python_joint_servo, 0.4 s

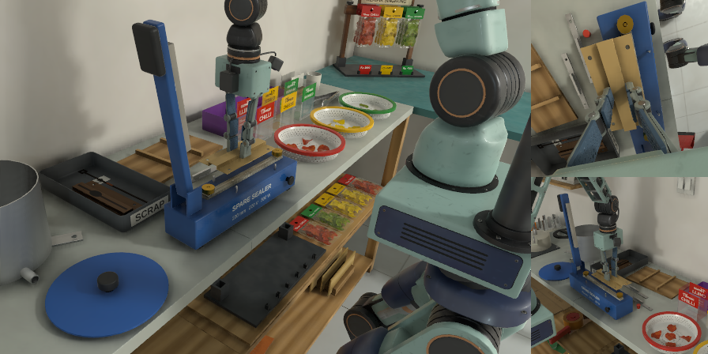R joints 13 24 24 120 -15 39 -67, 440 52 907, 1 0 -100, -100 4 -1, 23. Torso joints 344. Base. Camera -65 735 1307, 47 -74 -49, -82 -57 7
arm.servo_j([0.233, 0.415, 0.419, 2.086, -0.262, 0.682, -1.177])
arm.gripper.move(0.023)
torso.move(0.344)
base.move(0.000, 0.000, 0.000)

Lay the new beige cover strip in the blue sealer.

arm.servo_j([0.239, 0.367, 0.429, 2.170, -0.245, 0.651, -1.167])
arm.gripper.move(0.020)
